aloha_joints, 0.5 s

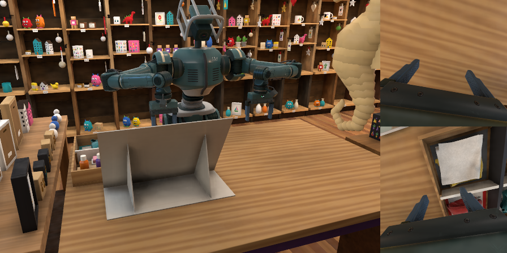R joints 83 59 -78 101 -92 97 42, 465 -301 131, 0 0 -100, -1 -100 0, 74. L joints 87 46 -85 112 -91 94 65, 420 170 121, 0 0 -100, -2 -100 0, 110. Torso joints 304. Base. Camera 1637 -562 560, -90 29 -33, 31 95 -1
[1.522, 0.796, -1.478, 1.953, -1.580, 1.635, 1.135, 1.00, 1.454, 1.022, -1.356, 1.755, -1.612, 1.693, 0.734, 0.67, 0.304, 0.000, 0.000, 0.000]

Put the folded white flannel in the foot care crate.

[1.522, 0.796, -1.478, 1.953, -1.580, 1.634, 1.135, 1.00, 1.475, 0.852, -1.337, 1.925, -1.572, 1.746, 1.078, 0.89, 0.304, 0.000, 0.000, 0.000]
